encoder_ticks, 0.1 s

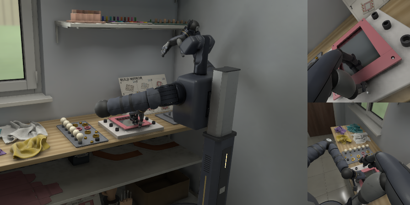R joints 104 28 -33 113 -68 97 -109, 289 -29 1269, -32 38 -87, 76 65 0, 96, tips 15 -12 123, 21 106 124, 4 106 125, -13 107 122, -28 104 102. L joints 68 43 -91 132 29 -83 83, 438 97 808, 3 -1 -100, -99 14 -4, 27, tips 16 -28 123, 24 -70 125, 6 -70 125, -10 -43 56, -22 -41 51. Torso joints 608. Base. Camera -973 1262 1503, 71 -65 -28, -66 -75 5
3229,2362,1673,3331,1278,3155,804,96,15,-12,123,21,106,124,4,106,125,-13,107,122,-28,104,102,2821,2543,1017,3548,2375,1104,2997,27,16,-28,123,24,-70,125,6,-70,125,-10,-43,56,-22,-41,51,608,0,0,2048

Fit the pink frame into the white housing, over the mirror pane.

3229,2362,1674,3331,1279,3155,804,96,15,-12,123,21,106,124,4,106,125,-13,107,122,-28,104,102,2816,2543,1013,3546,2365,1107,2998,12,17,-47,118,22,-60,123,6,-58,121,-10,-42,56,-21,-41,51,608,0,0,2048
